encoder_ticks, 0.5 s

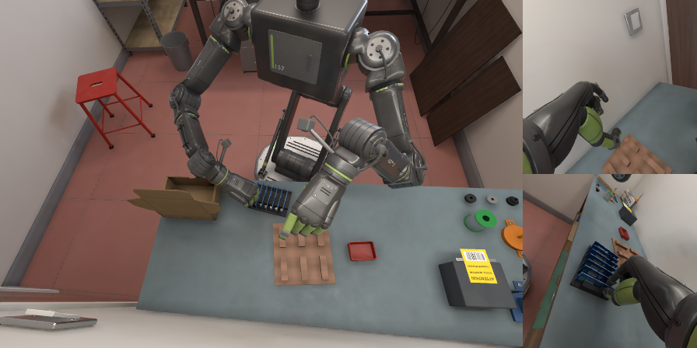R joints 56 22 -63 85 89 -64 -50, 464 30 36, 2 16 -99, -10 98 16, 0, tips 16 41 124, 17 53 125, 6 45 63, -10 43 56, -22 42 51. L joints 52 36 -18 116 42 -89 39, 548 206 292, 34 -26 -90, -94 -1 -35, 39, tips 15 -10 116, 15 -84 116, 6 -43 74, -10 -40 66, -22 -39 59. Torso joints 371. Base. Camera 691 263 813, -37 -28 -88, -48 87 -8
2680,2303,1331,3011,3064,1325,1481,0,16,41,124,17,53,125,6,45,63,-10,43,56,-22,42,51,2634,2463,1844,3372,2524,1031,2493,39,15,-10,116,15,-84,116,6,-43,74,-10,-40,66,-22,-39,59,371,0,0,2048

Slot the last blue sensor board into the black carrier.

2677,2309,1332,3012,3065,1324,1476,4,15,33,124,16,60,125,7,43,66,-10,42,59,-21,40,53,2634,2463,1845,3372,2524,1031,2493,39,15,-9,115,15,-84,116,6,-43,74,-10,-40,65,-21,-39,58,371,0,0,2048
